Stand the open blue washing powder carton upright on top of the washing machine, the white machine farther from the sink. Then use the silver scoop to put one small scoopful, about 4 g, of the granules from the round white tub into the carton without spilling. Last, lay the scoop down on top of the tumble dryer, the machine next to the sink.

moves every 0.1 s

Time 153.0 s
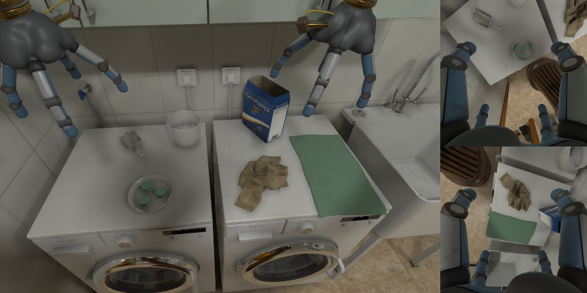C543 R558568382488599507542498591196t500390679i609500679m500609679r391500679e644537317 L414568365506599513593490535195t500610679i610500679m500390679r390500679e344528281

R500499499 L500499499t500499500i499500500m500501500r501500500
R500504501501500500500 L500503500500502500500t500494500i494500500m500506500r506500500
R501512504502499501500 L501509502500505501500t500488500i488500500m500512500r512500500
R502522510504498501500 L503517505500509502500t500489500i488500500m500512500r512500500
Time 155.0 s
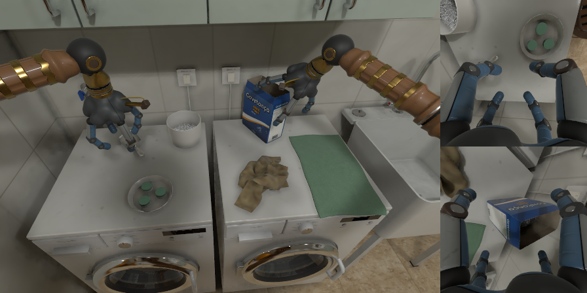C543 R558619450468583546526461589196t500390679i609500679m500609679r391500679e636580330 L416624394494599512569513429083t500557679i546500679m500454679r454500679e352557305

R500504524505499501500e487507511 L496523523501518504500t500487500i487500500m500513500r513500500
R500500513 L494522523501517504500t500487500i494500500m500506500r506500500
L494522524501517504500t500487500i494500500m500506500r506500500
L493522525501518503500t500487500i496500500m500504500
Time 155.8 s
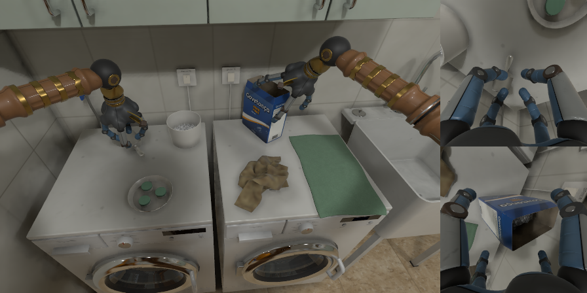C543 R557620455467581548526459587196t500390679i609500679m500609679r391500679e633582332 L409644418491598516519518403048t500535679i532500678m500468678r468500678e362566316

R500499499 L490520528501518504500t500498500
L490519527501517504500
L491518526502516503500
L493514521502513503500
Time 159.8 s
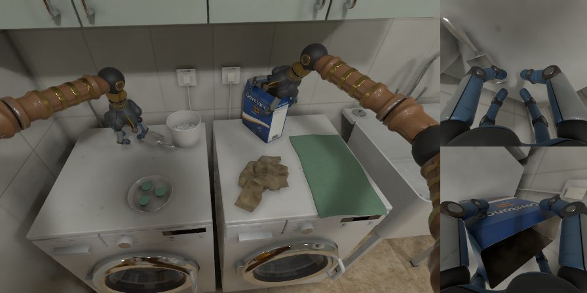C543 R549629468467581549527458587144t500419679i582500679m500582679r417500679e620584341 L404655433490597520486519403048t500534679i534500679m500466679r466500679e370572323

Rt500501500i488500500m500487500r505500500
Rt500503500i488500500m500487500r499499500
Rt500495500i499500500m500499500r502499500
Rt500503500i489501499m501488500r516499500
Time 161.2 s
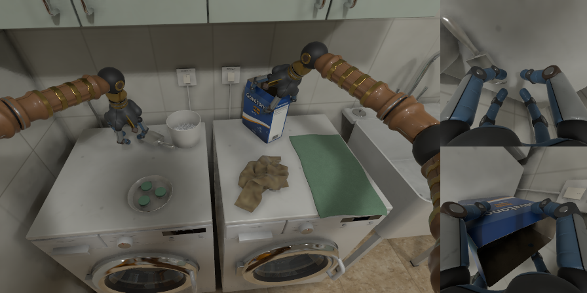C543 R548627467468581549527459587126t500422679i567493679m493568679r426504679e620583340 L404655433490597520486519403048t500534679i534500679m500466679r466500679e370571322

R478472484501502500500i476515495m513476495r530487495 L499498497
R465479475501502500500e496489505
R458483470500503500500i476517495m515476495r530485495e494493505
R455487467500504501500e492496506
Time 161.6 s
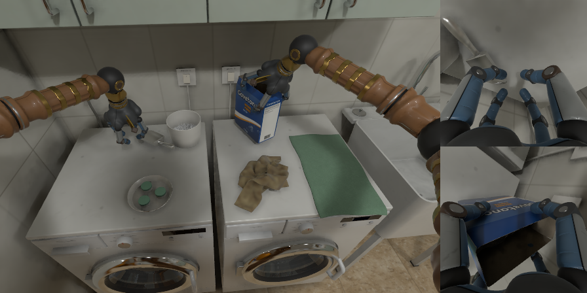C543 R535620458470581550531458586126t500422679i567493679m493568679r426504679e620579341 L404654433490597520486519403048t500534679i534500679m500466679r466500679e370571322

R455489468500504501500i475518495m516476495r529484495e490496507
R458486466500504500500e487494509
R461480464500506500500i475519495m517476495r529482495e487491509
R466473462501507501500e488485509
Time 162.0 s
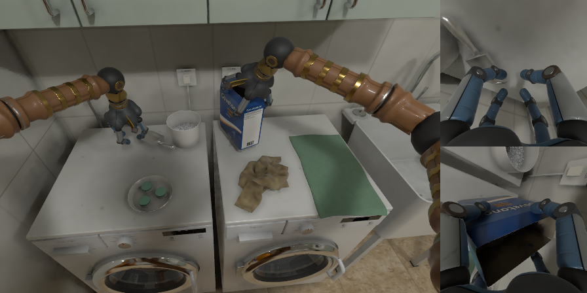C543 R517616444474581552538459583126t500422679i567493679m493568679r426504679e617576343 L404655433490597520486519403048t500534679i534500679m500466679r466500679e370571322

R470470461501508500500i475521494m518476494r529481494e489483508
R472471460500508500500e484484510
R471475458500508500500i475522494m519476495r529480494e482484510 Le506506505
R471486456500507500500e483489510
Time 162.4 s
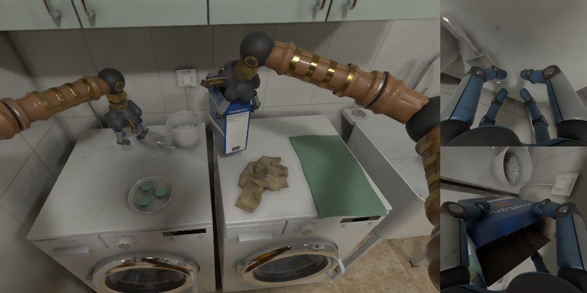C543 R504606427481581556548458577126t500422679i567494679m493567679r426503679e612569347 L404655433490597520487519403048t500534679i534500679m500466679r466500679e370572323

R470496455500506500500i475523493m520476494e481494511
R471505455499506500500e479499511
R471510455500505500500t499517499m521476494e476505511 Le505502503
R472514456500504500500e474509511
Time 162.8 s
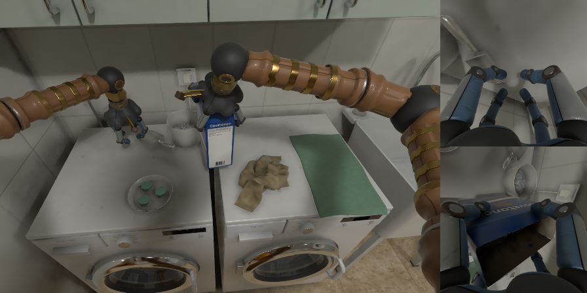C543 R492608408486581557555458572126t500422679i567494679m493567679r426503679e603568351 L404654433490597520486519403048t500534679i534500679m500466679r466500679e370572322

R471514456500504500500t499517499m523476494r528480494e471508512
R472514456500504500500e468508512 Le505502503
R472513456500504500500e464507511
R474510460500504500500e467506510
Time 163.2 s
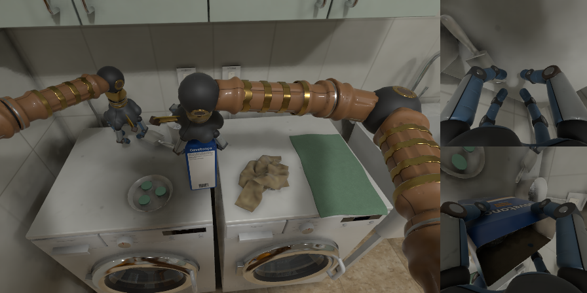C543 R480615389490581558560458569126t500422679i567494679m494567679r426503679e590571356 L404654433490597520486519403048t500534679i534500679m500466679r466500679e370572322

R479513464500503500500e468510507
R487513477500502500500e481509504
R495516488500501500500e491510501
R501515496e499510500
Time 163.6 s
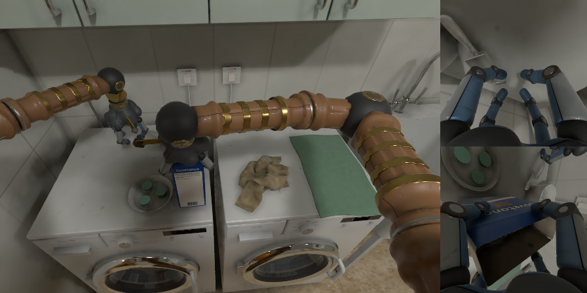C543 R473624379492581558562459567126t500422679i567494679m493567679r426502679e580576358 L404655433490597520487519403048t500534679i534500679m500466679r466500679e371572323

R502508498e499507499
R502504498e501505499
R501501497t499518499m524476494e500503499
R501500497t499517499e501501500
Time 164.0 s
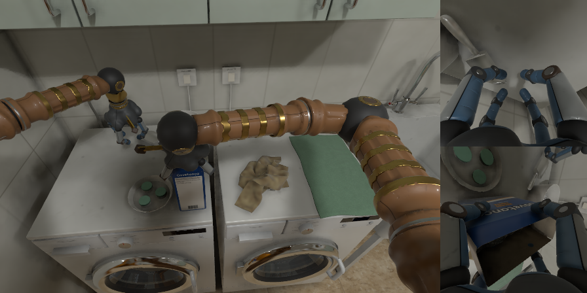C543 R473628379492581558562458566126t500422679i567494679m494568679r427503679e580578358 L404655433490597520486519403048t500534679i534500679m500466679r466500679e370572323

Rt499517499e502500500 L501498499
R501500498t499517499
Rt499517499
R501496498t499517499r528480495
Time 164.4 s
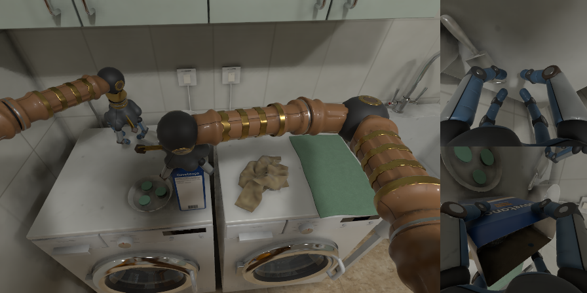C543 R473628379492581558562459566126t500422679i567494679m495568679r427503679e580578358 L404655433490597520487519403048t500534679i534500679m500466679r466500679e370572323

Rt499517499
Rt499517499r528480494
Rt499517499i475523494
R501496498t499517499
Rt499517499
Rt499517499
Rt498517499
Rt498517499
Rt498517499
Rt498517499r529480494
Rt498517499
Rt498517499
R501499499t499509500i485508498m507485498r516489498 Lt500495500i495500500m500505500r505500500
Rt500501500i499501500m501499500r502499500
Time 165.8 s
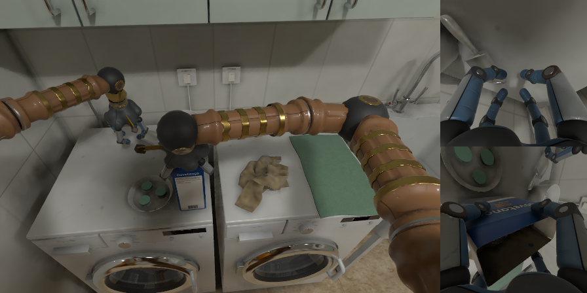C543 R473628379492581558562458566126t500422679i567494679m494567679r427503679e580578358 L404654433490597520486519403046t500533679i533500679m500467679r467500679e371572323

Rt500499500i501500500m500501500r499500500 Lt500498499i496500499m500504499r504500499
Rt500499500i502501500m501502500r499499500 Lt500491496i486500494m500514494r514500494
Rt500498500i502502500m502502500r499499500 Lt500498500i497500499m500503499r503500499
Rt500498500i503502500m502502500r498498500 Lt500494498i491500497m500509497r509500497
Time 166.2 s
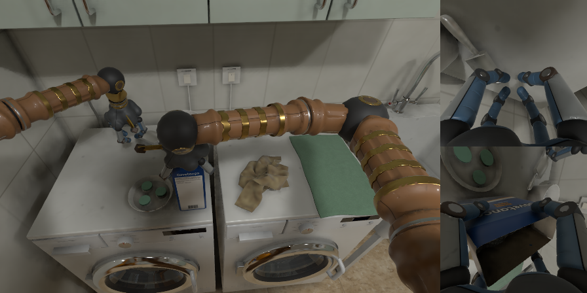C543 R473628379492581558562458566131t500420679i570493679m493570679r424504679e580578358 L404655434490597520487519403028t500525676i523500675m500477676r477500676e371572323

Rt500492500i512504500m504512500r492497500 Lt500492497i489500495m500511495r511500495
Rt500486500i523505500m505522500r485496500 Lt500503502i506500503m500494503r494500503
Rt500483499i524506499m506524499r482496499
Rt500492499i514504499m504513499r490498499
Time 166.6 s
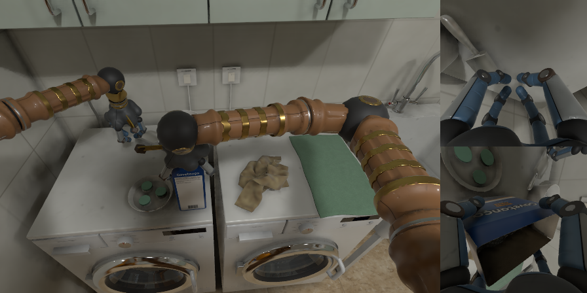C543 R473628379492581558562458566164t500406679i589498679m498589679r411500679e580578358 L404655434490597520486519403030t500526678i524500677m500476677r476500677e371572323

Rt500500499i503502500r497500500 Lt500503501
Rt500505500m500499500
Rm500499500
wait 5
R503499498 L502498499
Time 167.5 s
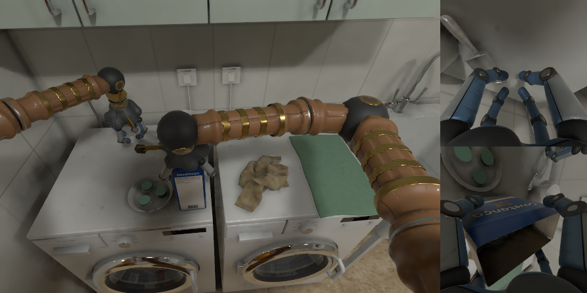C543 R473628379492581558562458567166t500407678i592500679m500593679r408500679e580578358 L404654434490597520487519403038t500529679i529500679m500471679r471500679e371572323

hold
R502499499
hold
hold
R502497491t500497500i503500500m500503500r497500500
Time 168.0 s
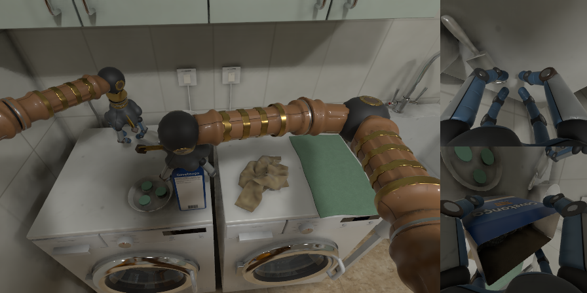C543 R473628379492581558562458566166t500407678i592500679m500593679r408500679e581578358 L404654434490597520486519403038t500529679i529500679m500471679r471500679e371572323

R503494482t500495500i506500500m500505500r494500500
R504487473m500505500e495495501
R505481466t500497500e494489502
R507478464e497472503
